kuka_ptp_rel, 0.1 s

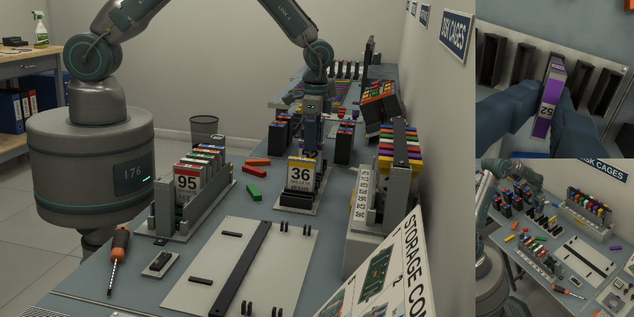R joints -29 42 95 0 42 13, 547 288 950, 0 1 -100, -27 96 1, 14. Torso joints 251. Base. Camera 1017 -831 1343, -50 79 -34, 84 54 2

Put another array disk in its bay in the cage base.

PTP_REL {A1 -0.01, A2 -1.63, A3 -0.05, A4 -0.01, A5 1.67, A6 0.02}
GRIP(0.2)
